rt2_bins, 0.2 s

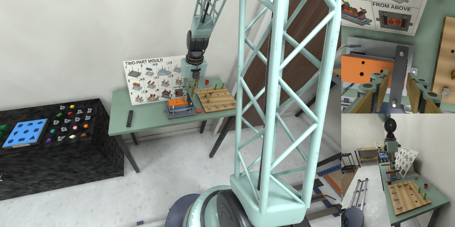R 681 -54 125, 0 0 -100, 1 -100 0, 36. Camera 55 195 726, 63 -13 -76, -20 -98 0

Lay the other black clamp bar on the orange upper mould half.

0 128 142 133 128 128 126 202
